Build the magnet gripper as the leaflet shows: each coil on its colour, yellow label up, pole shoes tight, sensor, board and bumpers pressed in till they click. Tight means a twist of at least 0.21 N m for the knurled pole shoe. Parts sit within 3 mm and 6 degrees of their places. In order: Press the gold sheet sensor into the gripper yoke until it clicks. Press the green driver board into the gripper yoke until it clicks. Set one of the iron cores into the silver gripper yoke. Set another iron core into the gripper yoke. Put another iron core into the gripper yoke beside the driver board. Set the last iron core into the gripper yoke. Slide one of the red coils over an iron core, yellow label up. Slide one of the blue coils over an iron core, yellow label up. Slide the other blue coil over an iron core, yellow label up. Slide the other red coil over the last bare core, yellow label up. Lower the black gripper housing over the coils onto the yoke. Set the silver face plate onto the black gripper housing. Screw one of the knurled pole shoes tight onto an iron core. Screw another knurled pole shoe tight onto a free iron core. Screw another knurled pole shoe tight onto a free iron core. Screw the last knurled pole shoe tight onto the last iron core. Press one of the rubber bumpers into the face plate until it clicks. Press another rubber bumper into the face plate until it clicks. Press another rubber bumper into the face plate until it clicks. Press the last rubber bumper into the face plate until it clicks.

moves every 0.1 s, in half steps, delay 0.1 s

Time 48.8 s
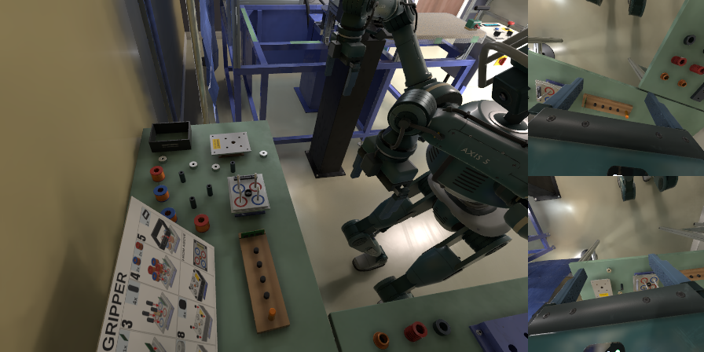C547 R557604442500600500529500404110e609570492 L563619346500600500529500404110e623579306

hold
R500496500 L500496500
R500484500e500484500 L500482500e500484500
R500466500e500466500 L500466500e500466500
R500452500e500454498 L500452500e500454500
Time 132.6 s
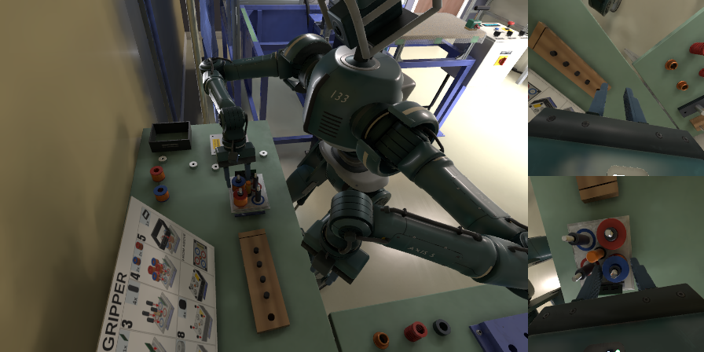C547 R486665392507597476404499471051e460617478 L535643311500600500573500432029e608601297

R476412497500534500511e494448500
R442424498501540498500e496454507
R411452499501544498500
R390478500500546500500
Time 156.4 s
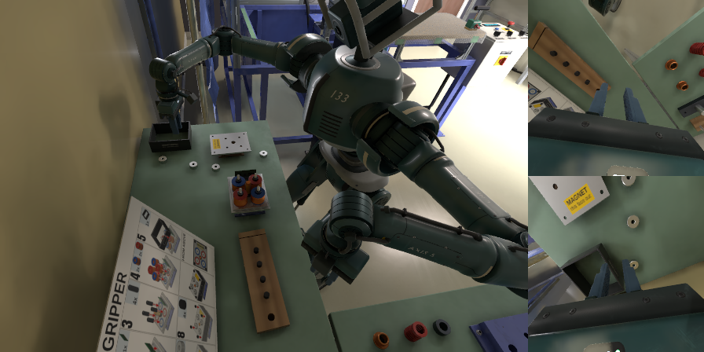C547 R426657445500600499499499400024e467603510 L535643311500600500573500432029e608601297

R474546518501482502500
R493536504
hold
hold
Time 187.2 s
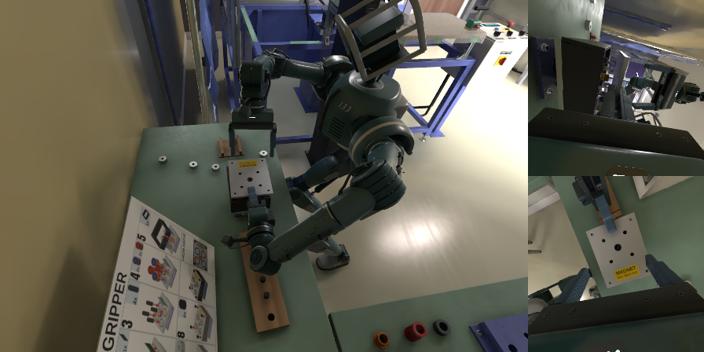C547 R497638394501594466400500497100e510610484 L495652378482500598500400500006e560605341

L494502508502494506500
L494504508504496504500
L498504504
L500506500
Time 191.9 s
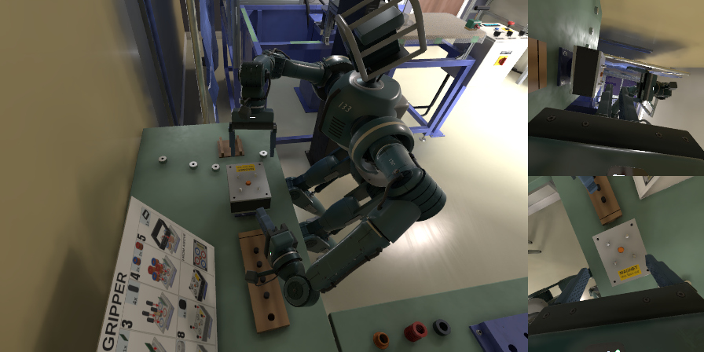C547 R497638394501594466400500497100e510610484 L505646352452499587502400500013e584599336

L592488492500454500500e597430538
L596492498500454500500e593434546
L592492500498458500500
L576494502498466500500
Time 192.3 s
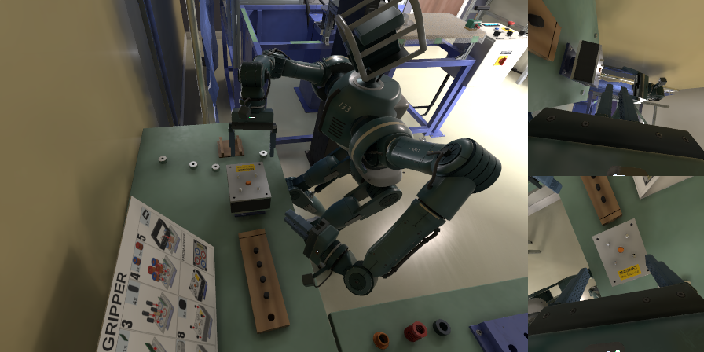C547 R497638394501594466400500497100e510610484 L521644350428499570502400500013e598588342

L556496501500476500500
L530498501500488500500
L512498500
hold
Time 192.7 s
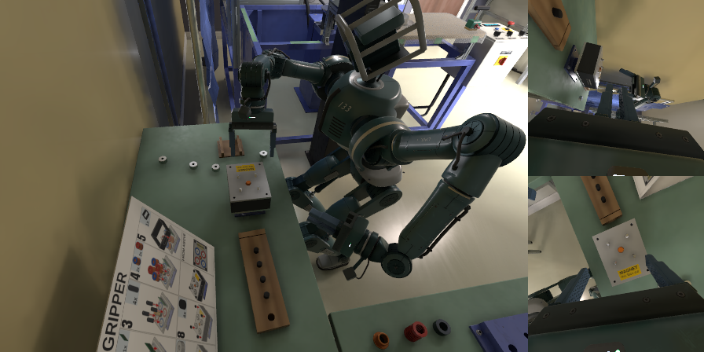C547 R497638394501594466400500497100e510610484 L534643350416499554502400501013e607581350

L500500500500500500500
hold
hold
R500496500 L500496500
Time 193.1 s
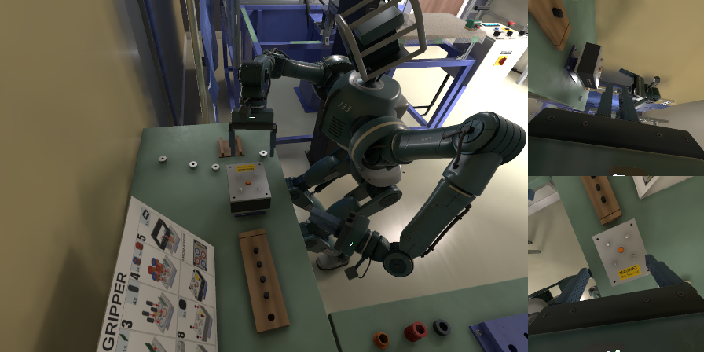C547 R497638394501594466400500497100e510610484 L534643350416499554502400501013e607580350

R500484500e500484500 L500486500e498486500
R500470500e500470500 L500470500e498470498
R500456500e500456500 L500456500e500458498
R500448500e502452498 L500448500e502452504
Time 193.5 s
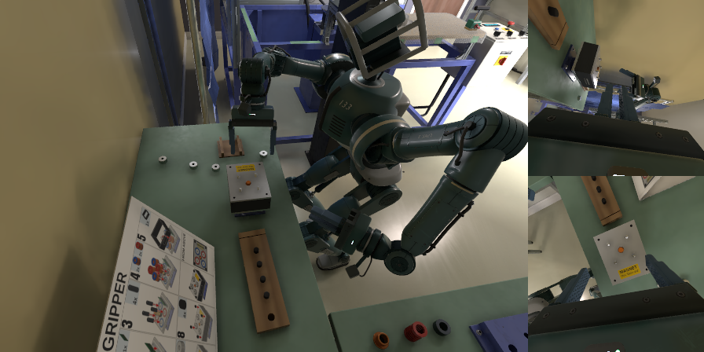C547 R497634394501594466400500497100e510607484 L534640350416499554502400501013e607577350

R500446500e504450498 L500446500e502450506
R500452500e502454498 L500452500e500454502
R500454500e500454500 L500452500e500454502
R500456500e500456500 L500456500e500456500
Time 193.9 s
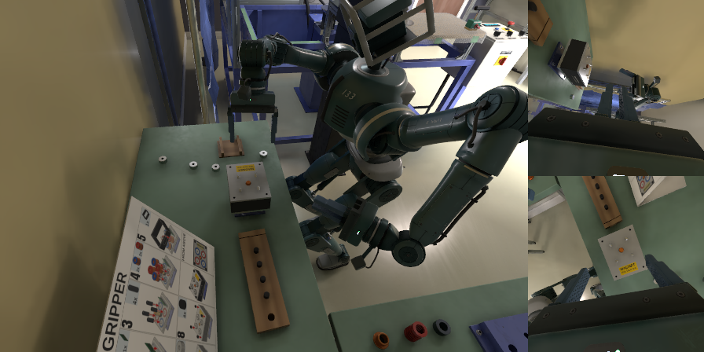C547 R497624395501594466400500497100e511597483 L534629350416499554502400501013e607567351

R500456500e500456500 L500456500e500458498
R500458500e500458500 L500458500e500458498
R500458498e500458500 L500458500e498458500
R500460500e500458500 L500458500e498458498
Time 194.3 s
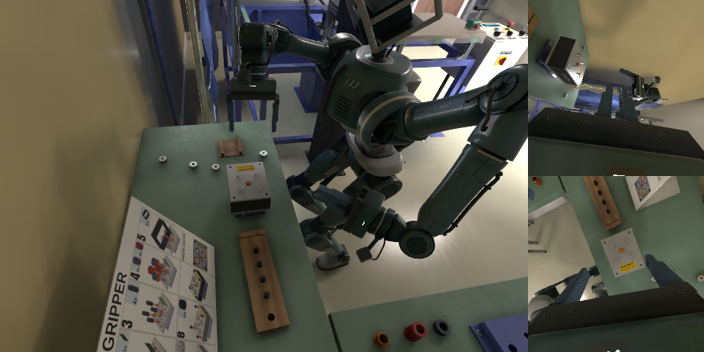C547 R497614394501594466400500497100e511588483 L534620350416499554502400501013e607558351

R500458500e500458500 L500458500e500458498
R500460500e498458502 L500462500e500460496
R500472500e496466504 L500472500e498468490
R500488500 Le498482492
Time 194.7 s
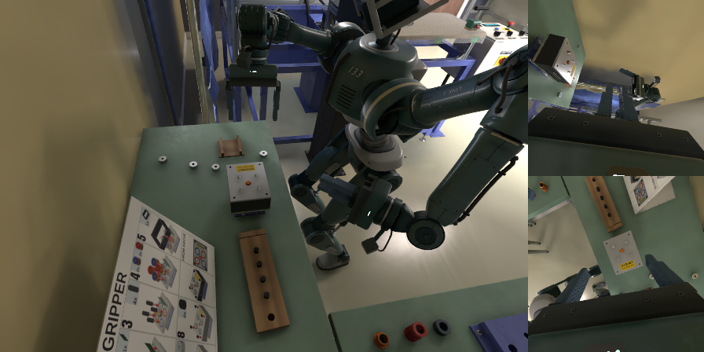C547 R497605394501594466400500497100e510577484 L534610351416499554502400501013e607547350

hold
R500500500 L500500500
hold
hold
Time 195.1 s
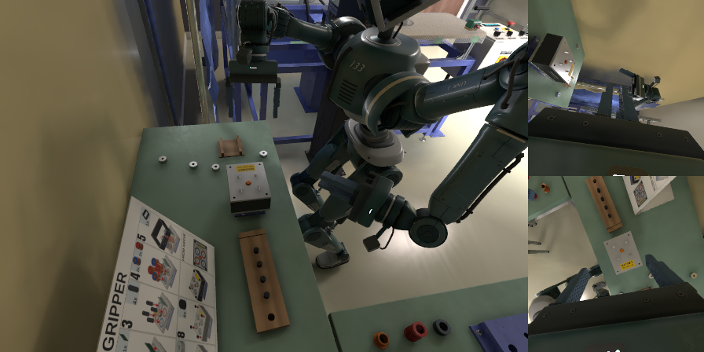C547 R497604394501594466400500497100e510577484 L534610350416499554502400501013e607547350

hold
B502503504
B506509513
B512517523
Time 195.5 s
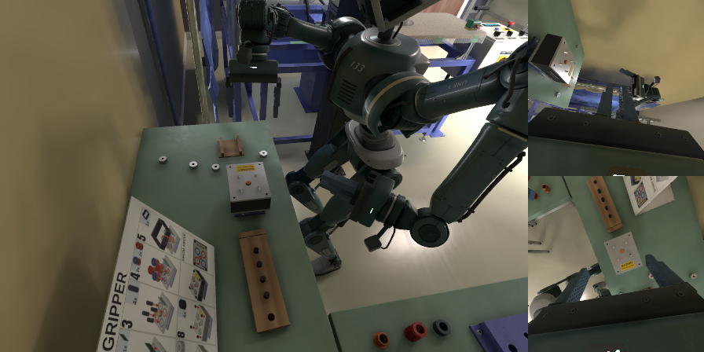C547 R497604393501594466400500496100e510576483 L534609350415499553502400501013e607547350

B516525532
B519530539
B521534544
B522534545
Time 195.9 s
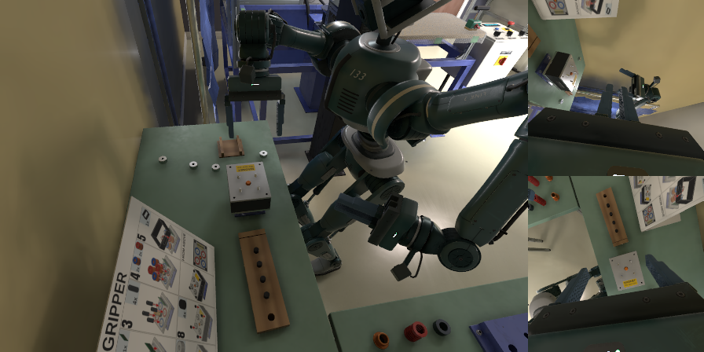C547 R500604368505594466401500485100e502576458 L542609329410499543502400501013e614547338

B521533544
B519529539
B516525533
B511517523
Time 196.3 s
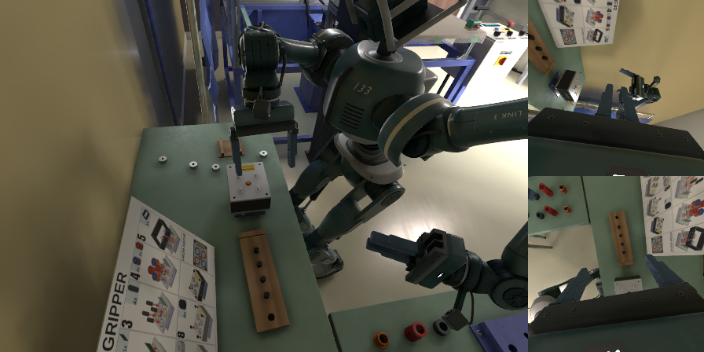C547 R506604343509594467404500473100e498576434 L552609309406499533502400501013e623547326

B506510513
hold
hold
hold
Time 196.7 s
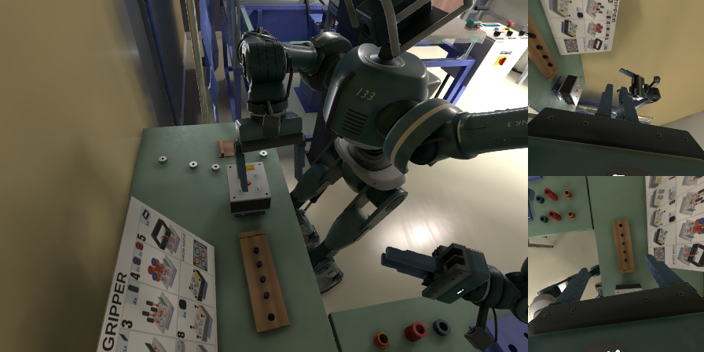C547 R507604339510594468404500471100e497576428 L554609306405499531502400502013e625547324

hold
hold
R493512517502492501460
R484524535504482501460
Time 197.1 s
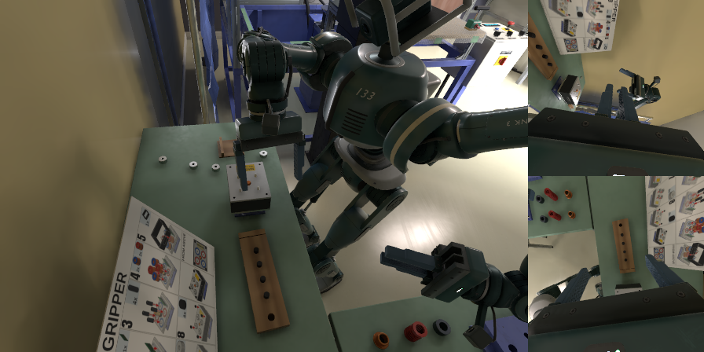C547 R507604339510594467404500471100e497576429 L554609306405499531502400502013e625547324

R473538557506472502460
R467548571507464504460
R461554582507460504467
R460556588509458505500
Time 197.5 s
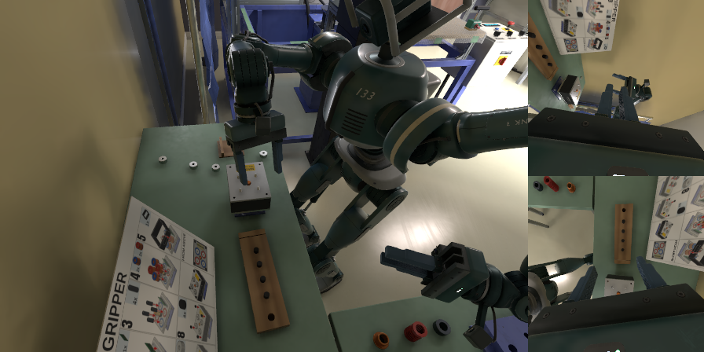C547 R501612352514596474413499451066e489581437 L554609306405499531502400502013e625547324

R460556586509456505500
R458558586508456507500
R458558586507458506500
R457558590506456508500
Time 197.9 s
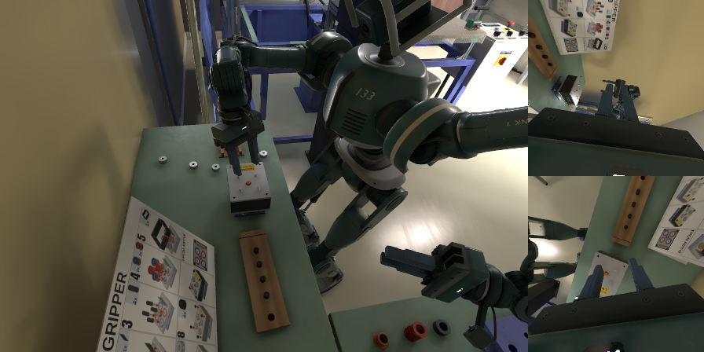C547 R492624369516597484433500426046e481589450 L554609306405499531502400502013e625547324

R458558588506456508500
R456556587506456508500
R456558587506456508500
R456558585505456510500
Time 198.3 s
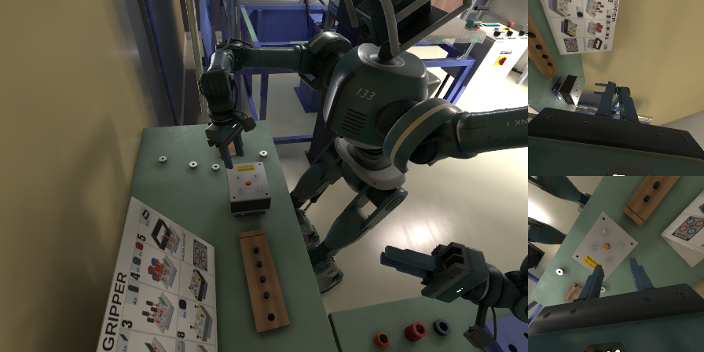C547 R483636388515599493459500409046e476596464 L554609306405499531502400502013e625547324

R456558585503456511500
R454556585501456511500
R454556586502458509500
R454556585502458509500
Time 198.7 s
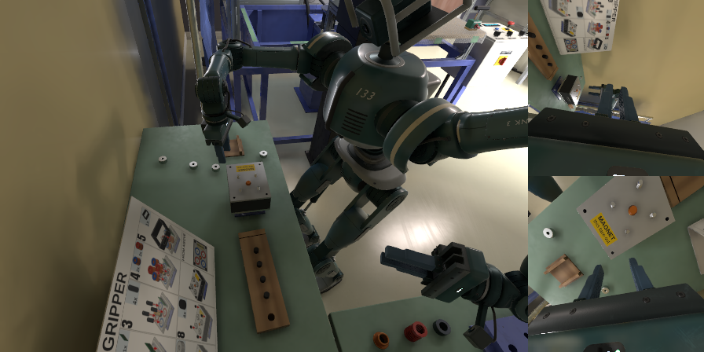C547 R474648405509600498489499401046e475602480 L554609306405499531502400502013e625547324

R457558583501456511500
R457560581499456510500
R463566568500464508500e516516561
R470568552500474506500
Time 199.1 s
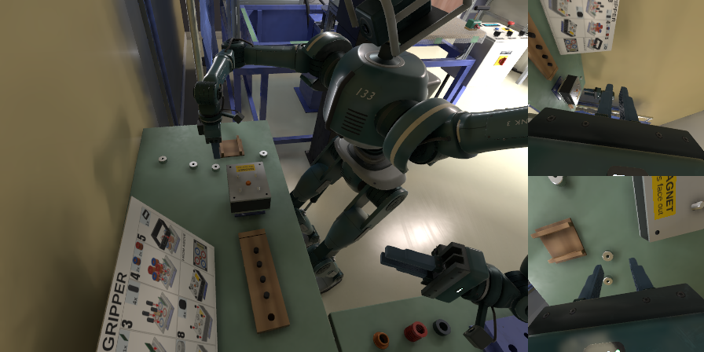C547 R464660422502600500520500402046e477607495 L554609306405499531502400502013e625547324

R483558528499484504500
R495544511499494502500
R500522500
R500510500
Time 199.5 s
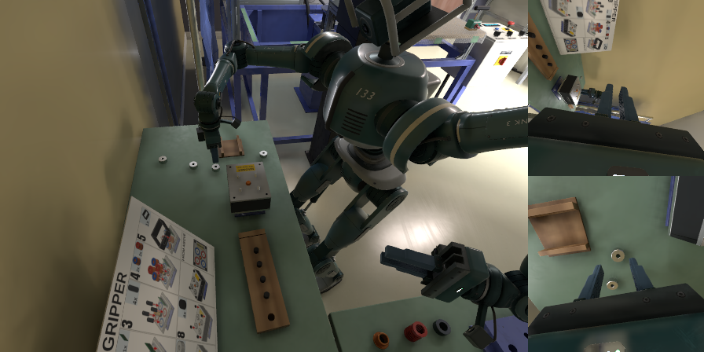C547 R462671427500600500529500404046e479611501 L554609306405499531502400502013e625547324

hold
hold
hold
R501510496500500500494
R502524494
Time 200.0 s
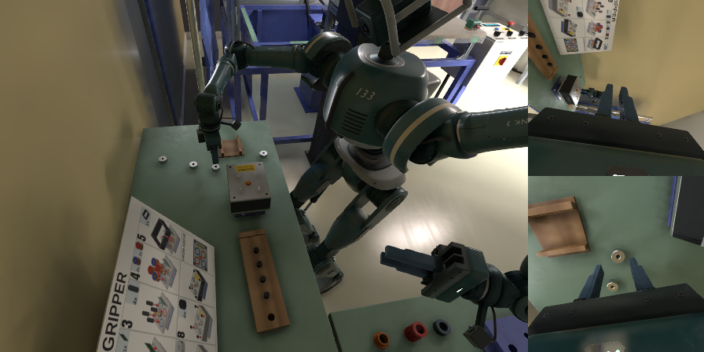C547 R462672427500600500529500404046e479611501 L554609306405499531502400502013e625547324

R502542494
R501550496
R501546498
R500536500
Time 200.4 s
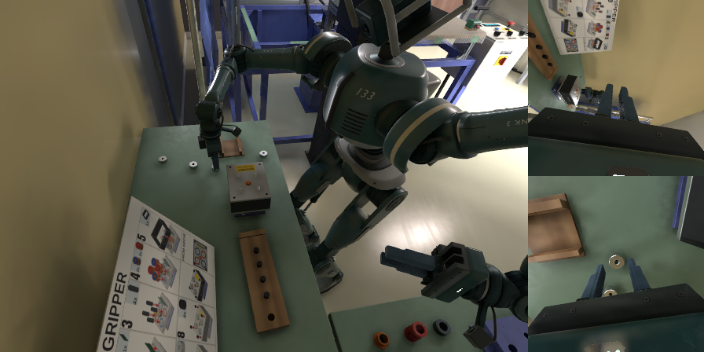C547 R462679426500600500529500404040e479614500 L554609306405499531502400502013e625547324

R500520500
hold
hold
R500498500500500500460
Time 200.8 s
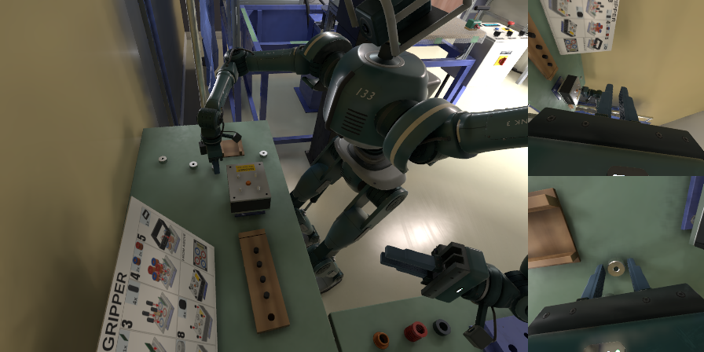C547 R462684426500600500529500404040e479617499 L554609306405499531502400502013e625547324

hold
hold
hold
hold
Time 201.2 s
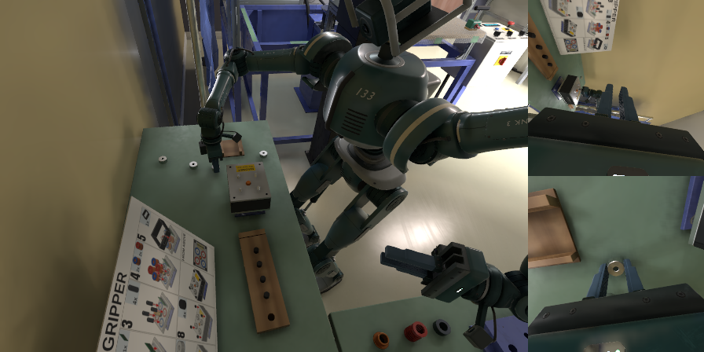C547 R462684426500600500529500404028e479616499 L554609306405499531502400502013e625547324

hold
R500482500
R501462498500496500500
R508434486500486500500
R518414474500476500500
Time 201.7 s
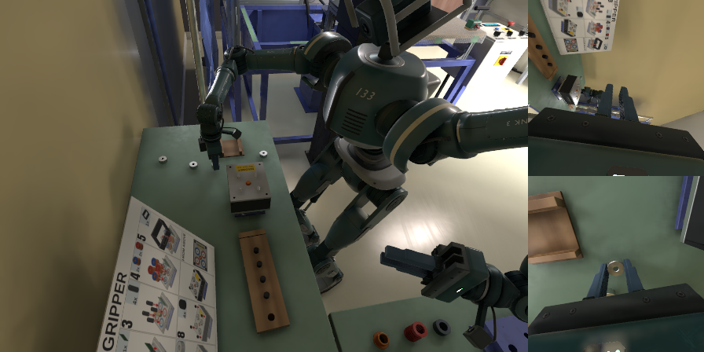C547 R462679426500600500531500405028e479615500 L554609306405499531502400502013e625547324

R529404457500472500500
R539408447500470500500
R543410440500470500500
R544414436500470500500
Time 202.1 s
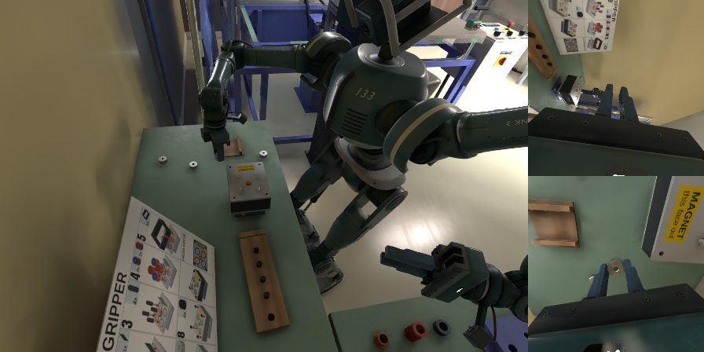C547 R469660417500600500550500413028e477608494 L554609306405499531502400502013e625547324

R550424429500470500500
R554438422499470498500e495464419
R557472421499474498500
R554502424500478500500
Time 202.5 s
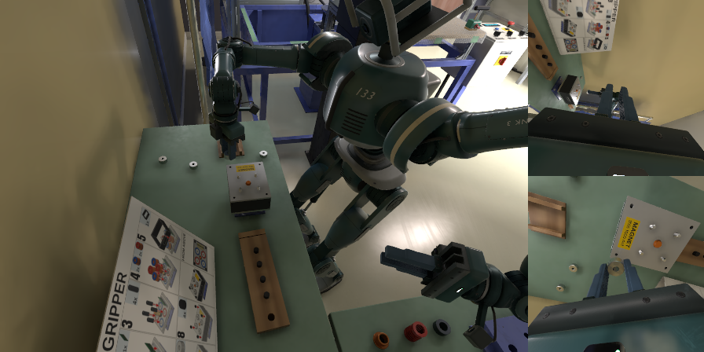C547 R479645402500600500567500426028e475601480 L554609306405499531502400502013e625547324

R533528451500486500500
R514534479
R503524497
R500510500
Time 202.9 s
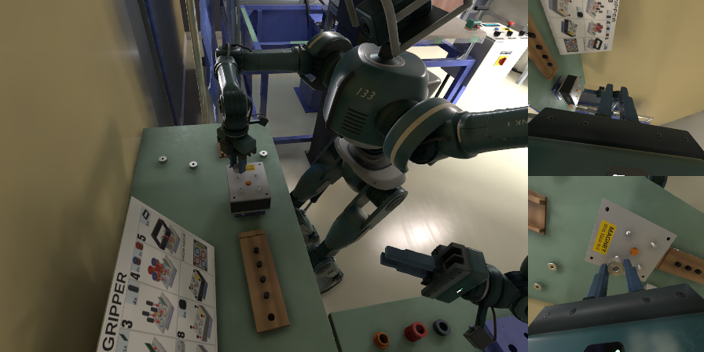C547 R486650393501600500573500432028e475602468 L554609306405499531502400502013e625547324

hold
hold
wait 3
R500502500
R501506498499500502500
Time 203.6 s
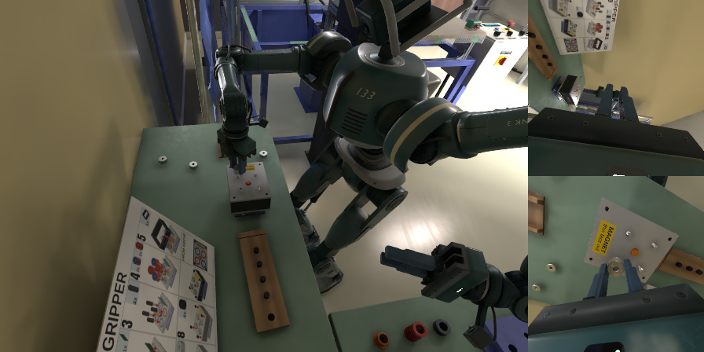C547 R485651393501600500573500432028e475602469 L554609306405499531502400502013e625547324

R501510496
R503510497
R501510498
R500512500
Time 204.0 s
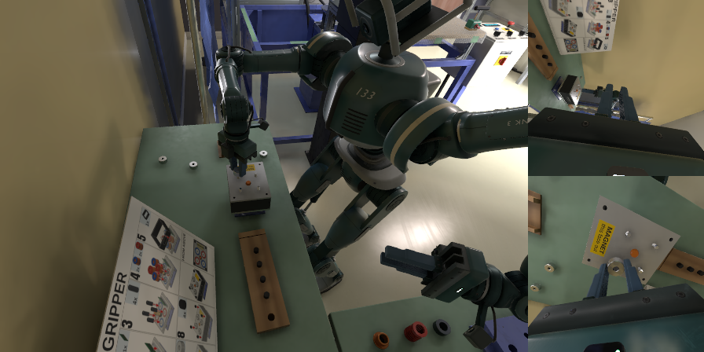C547 R486653393500600500573500432028e475603468 L554609306405499531502400502013e625547324

R499512502
R499510502
R500510500
R500512500
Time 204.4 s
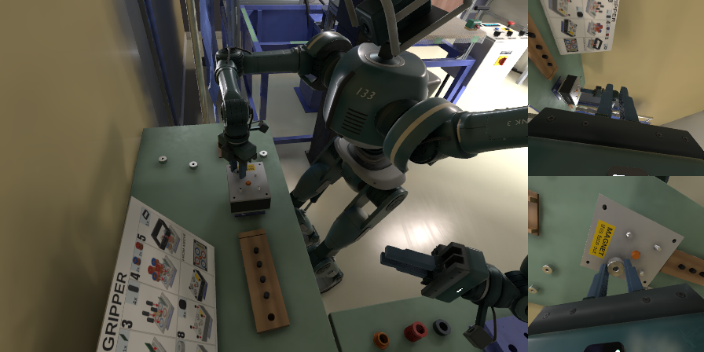C547 R486655393500600500573500432028e475605468 L554609306405499531502400502013e625547324

R500512500
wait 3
R499506502
R499510502
R499514502
hold
R498500499
